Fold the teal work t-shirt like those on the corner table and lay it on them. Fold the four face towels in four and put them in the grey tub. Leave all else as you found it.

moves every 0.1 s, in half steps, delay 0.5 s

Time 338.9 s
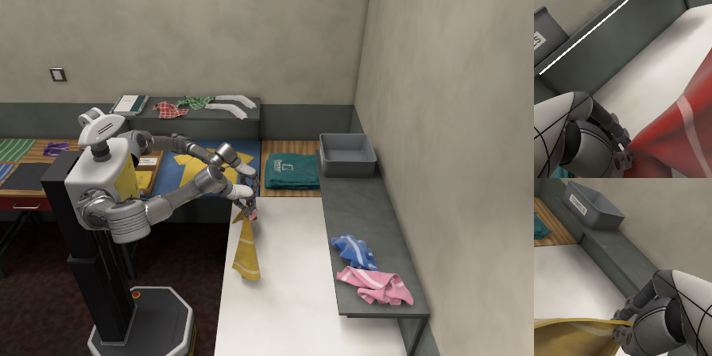C537 R479758536508600503594492534000t519554631i528565638m503549634r489549631e403691451 L478822647506600498403506521000t519448630i525433636m506435635r489442631e382792707

R537528509t502520489 L544534505t501481490
R537530509t502520489 L544534503500498494500t501481490
R539530509t502520489 L546534503499498492500t501481490
R539530509t502520489e532522528 L546532503500500494500t501481490
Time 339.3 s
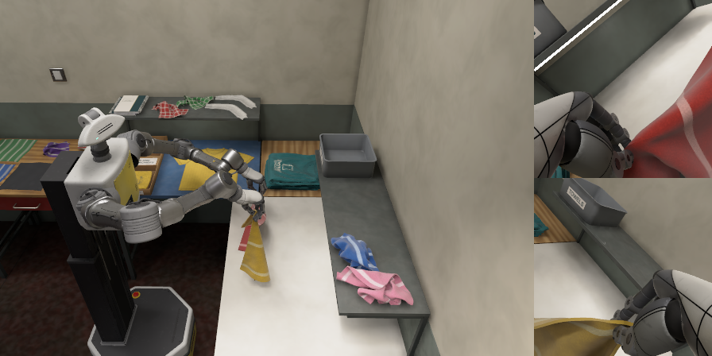C537 R488766538508600502594492534000t519554631i528565638m503549634r489549631e410695455 L488831648511599497403511521000t519448630i525433636m506435635r489442631e384797703

R539528507t502520489e530520528 L548528501t501481490i497522491
R540528505t502520489e530524526 L550528500t501481490
R540528505t502520489e528526526 L552526498t501481490
R540528505t502520489e528528528 L550526500t501481490
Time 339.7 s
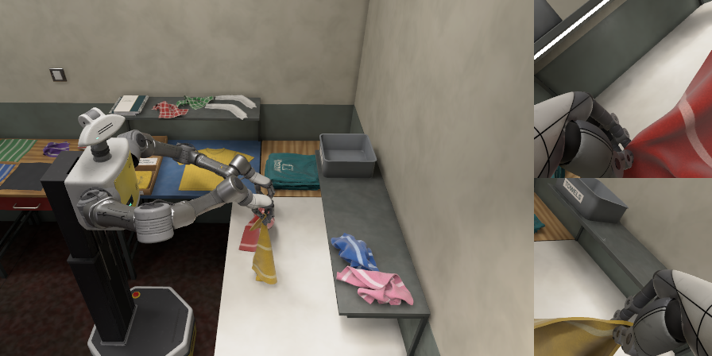C537 R497773540508600503594492534000t519554631i528565638m503549634r489549631e417700459 L499839649515599497403515521000t519448630i525433636m506435635r489442631e388801698

R540528505t502520489e528528528 L550526500t501481490
R538526505t502520489e526526528 L550524500t501481490
R524518504t502520489 L534514500t501481490
Rt502520489 Lt501481490
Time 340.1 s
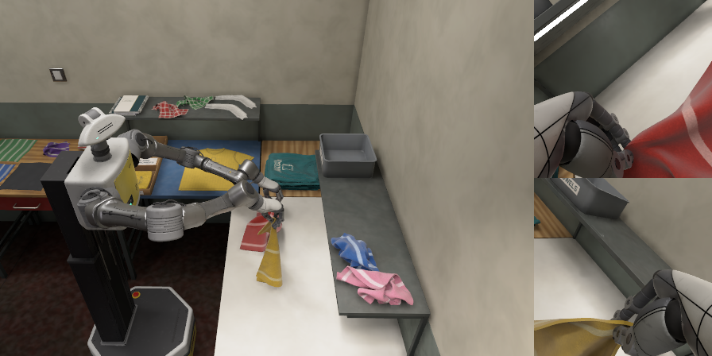C537 R506779542508600502594492534000t519554631i528565638m503549634r489549631e423704464 L510846649516599496404516521000t519448630i524433636m506436635r489442631e395803691

Rt502520489 Lt501481490
Rt502520489 Lt501481490
Rt502520489 Lt501481490
Rt502520489 Lt501481490
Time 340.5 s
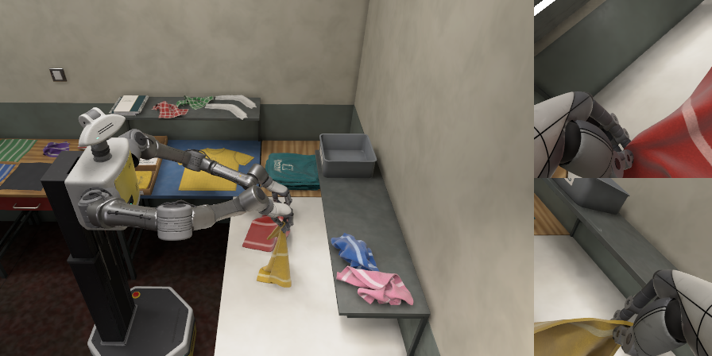C537 R515786543508600503594492534000t519554631i528565638m503549634r489549631e429709470 L521852649516599496404516521000t519448630i524433636m506436635r489442631e403802684

R500500498t502520489 L500500498t501481490
R500500498t502520489 L502500498t501481490
Rt502520489 L500498498t501481490
Rt502520489 Lt501481490
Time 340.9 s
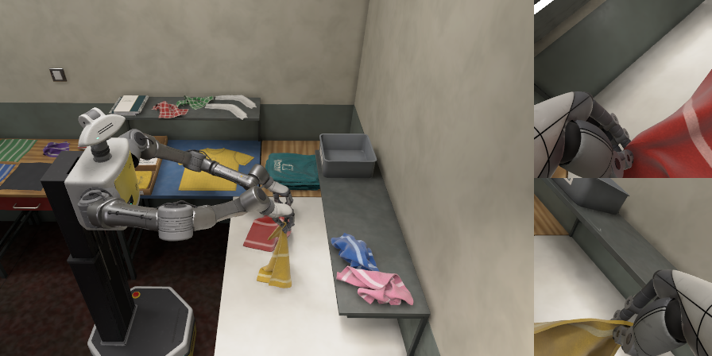C537 R515786543508600503594491534000t519554631i528565638m503549634r489549631e429710470 L521852649517599496404517521000t519448630i524433636m506436635r489442631e404802683

Rt502520489 Lt501481490
Rt502520489 Lt501481490
Rt502520489 Lt501481490
Rt502520489 Lt501481490
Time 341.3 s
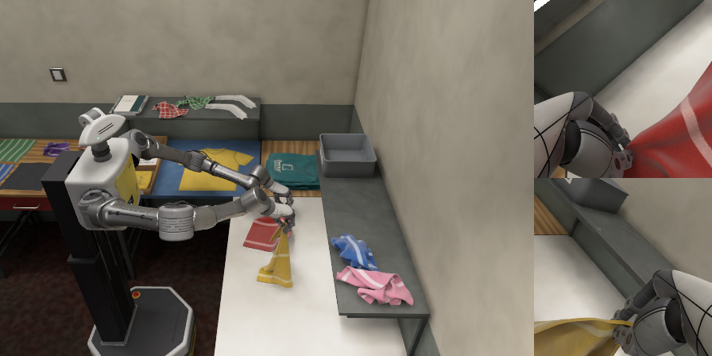C537 R516786543508600503594491534000t519554631i528565638m503549634r489549631e429710470 L522852649516599496404517521000t519448630i524433636m506436635r489442631e405802682

Rt502520489 Lt501481490
Rt502520489 Lt501481490
Rt502520489 Lt501481490
Rt502520489 Lt501481490
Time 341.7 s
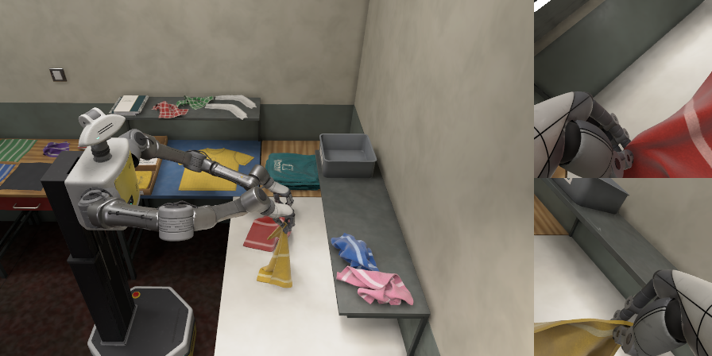C537 R516786543508600503594491534000t519554631i528565638m503549634r489549631e429710470 L522852649517599496404517521000t519448630i524433636m506436635r489442631e405802682

Rt502520489 L502498500t500487494i499517494m500504498r500496501
Rt502520489 L506500500t496511502i500499499m500490500r500485502
Rt502520489 L510500497t493535504i500481500m500478501r500474501
Rt502520489 L512502499t493538504i500474499m500474500r500474500
